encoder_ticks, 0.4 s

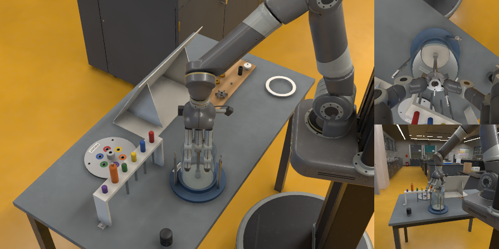R joints 8 11 28 123 -21 55 -89, 462 133 214, 0 1 -100, -15 99 1, 25, tips 0 -27 158, 30 110 169, 0 21 160, -30 109 169. Torso joints 750. Base. Camera 291 1197 1431, 13 -67 -73, -98 -19 0
2140,2179,2370,3445,1808,2672,1037,25,0,-27,158,30,110,169,0,21,160,-30,109,169,750,0,0,2048

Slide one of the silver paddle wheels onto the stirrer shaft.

2131,2209,2362,3460,1799,2621,1072,11,0,-25,157,30,115,165,0,15,158,-30,109,169,750,0,0,2048
